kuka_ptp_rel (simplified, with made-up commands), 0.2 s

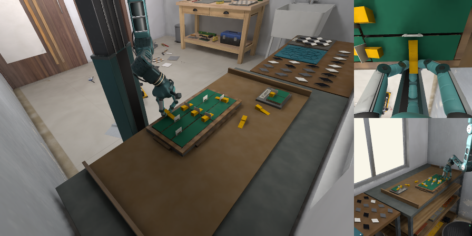R joints 67 -1 102 41 -103 91, 252 -230 58, 0 0 -100, -86 -52 0, 17, tips 0 -16 153, 17 10 152, -14 8 152. Torso joints 785. Base. Camera 521 -842 563, -26 72 -64, 96 28 -7

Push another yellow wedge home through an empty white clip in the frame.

PTP_REL {A1 -0.06, A2 0.00, A3 -0.07, A4 -0.02, A5 0.09, A6 0.00}
GRIP(2.2)
SET_index({index_x 0.0, index_y -1.0, index_z 0.0})
